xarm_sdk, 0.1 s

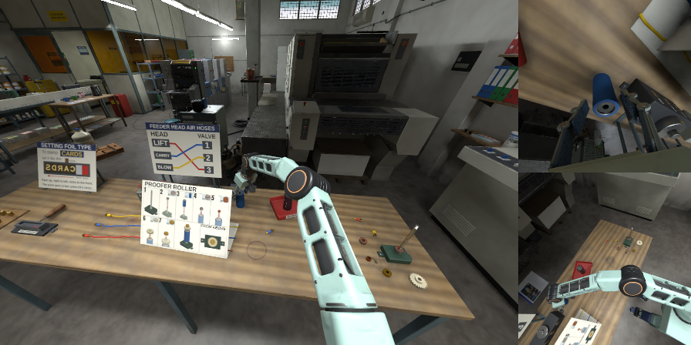R 722 333 90, 24 29 -93, -75 66 1, 73. Base. Camera 8 145 730, 82 9 -56, 11 -99 0
arm.set_servo_cartesian([721.8, 333.0, 90.0, 179.4, 22.2, -131.6])
arm.set_gripper_position(452)
base.move(0.0, 0.0, 0.0)

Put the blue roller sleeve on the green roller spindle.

arm.set_gripper_position(206)
base.move(0.0, 0.1, 0.0)
